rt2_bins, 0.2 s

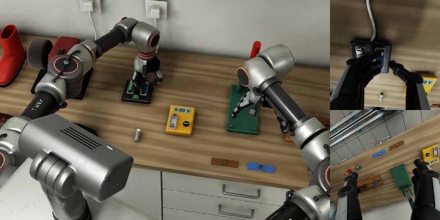R 644 -182 247, 0 0 -100, 0 100 0, 126, tips 0 -75 145, 23 74 147, 0 74 147, -23 74 147. L 747 275 52, 0 1 -100, 36 -93 -1, 16, tips 0 18 145, 23 -17 147, 0 -16 146, -23 -16 146. Camera -195 -353 1285, 54 32 -78, 50 -86 -1

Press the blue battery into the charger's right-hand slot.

0 128 128 128 128 128 128 0 128 128 128 128 128 128 128 128 128 128 128 128 124 128 139 128 128 128 221 128 128 128 128 128 128 128 128 128 128 128 128
